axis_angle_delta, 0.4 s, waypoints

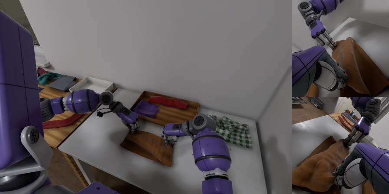R 538 -196 837, 5 16 -99, -1 99 16, 0, tips 16 38 125, 25 48 125, 8 50 126, -11 43 56. L 535 -4 836, 5 -16 -99, -1 99 -16, 0, tips 13 -39 125, 25 -48 125, 5 -52 126, -10 -43 56. Base. Camera 88 -302 1468, 71 34 -61, 41 -91 -3

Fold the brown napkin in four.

right position: 1.1 0.0 -1.6; rotation: -0.34 0.94 -0.05 2.5; thumb: 0.1 2.3 -1.0; index: -0.4 -1.0 -0.5; middle: -0.3 -1.0 -0.5; ring: 0.0 0.0 0.0
left position: 1.1 0.0 -1.6; rotation: 0.32 0.95 -0.01 2.5; thumb: 0.4 -2.4 -0.9; index: -0.4 1.0 -0.4; middle: 0.0 1.2 -0.6; ring: 0.0 0.0 0.0
base: 0.0 0.0 0.0
